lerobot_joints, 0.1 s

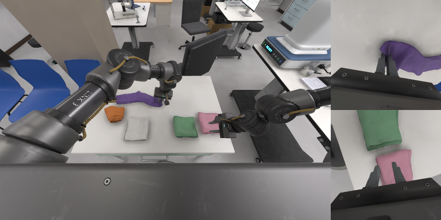R joints 102 53 -143 144 -26 -40 58, 358 -252 883, 31 31 -90, 94 0 33, 34. L joints 86 -14 -123 55 -71 2 -21, 586 34 816, 14 23 -96, 3 97 24, 6. Torso joints 752. Base. Camera 119 -1 1434, 53 0 -85, 0 -100 0
{"right_j1.pos": 101.8, "right_j2.pos": 52.9, "right_j3.pos": -143.5, "right_j4.pos": 143.5, "right_j5.pos": -26.0, "right_j6.pos": -40.1, "right_j7.pos": 58.4, "right_grip.pos": 31, "left_j1.pos": 85.5, "left_j2.pos": -13.8, "left_j3.pos": -122.9, "left_j4.pos": 54.5, "left_j5.pos": -71.4, "left_j6.pos": 2.1, "left_j7.pos": -21.0, "left_grip.pos": 6, "t1.pos": 752.2, "forward.pos": 0.0, "left.pos": 0.0, "turn_left.pos": 0.0}

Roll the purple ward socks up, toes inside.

{"right_j1.pos": 101.9, "right_j2.pos": 52.9, "right_j3.pos": -143.5, "right_j4.pos": 143.5, "right_j5.pos": -26.0, "right_j6.pos": -40.0, "right_j7.pos": 58.3, "right_grip.pos": 31, "left_j1.pos": 85.5, "left_j2.pos": -13.5, "left_j3.pos": -123.1, "left_j4.pos": 55.0, "left_j5.pos": -71.4, "left_j6.pos": 1.6, "left_j7.pos": -21.0, "left_grip.pos": 7, "t1.pos": 752.1, "forward.pos": 0.0, "left.pos": 0.0, "turn_left.pos": 0.0}
